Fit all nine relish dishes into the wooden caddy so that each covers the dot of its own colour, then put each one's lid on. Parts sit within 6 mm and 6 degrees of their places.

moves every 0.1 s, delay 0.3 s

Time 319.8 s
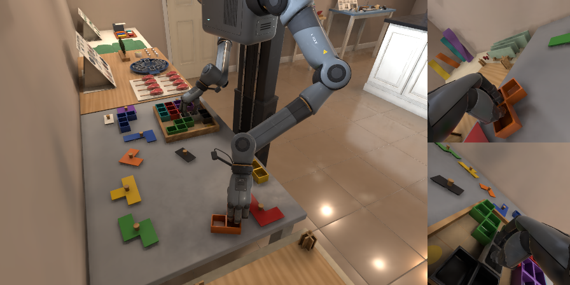C537 R469661512490600500410491456015t516531623i525563625m506562625r487542561e512580604 L514665368498600493509508599000t516463623i524446624m506446624r487460564e589580434

R500487501 L500482500r500500497
R499480500 L499475502500501500500
R494472501500500499500r500500501 L494469510500506500500r500499497
R486467504500500498500 L489467521500512500500e517479494
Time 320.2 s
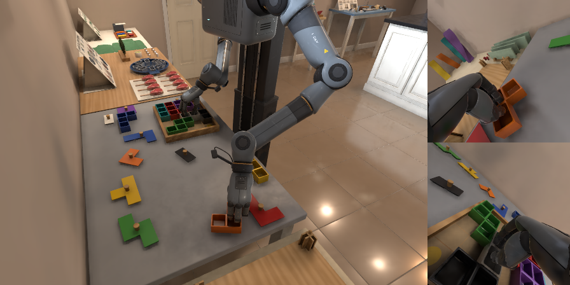C537 R469659512490600500410491456015t516531623i525563625m506562625r487541566e512579604 L514663368498600493509508599000t517462623i524446625m506446624r487460561e590579434

R471468508500500498500 L481473534500521500500e516478494
R456474511 L476484547500527500500r500499499e513482496
R447485512500500498500 L473493552500530500500e508487497
R444494513 L472498552500531500500e503491496
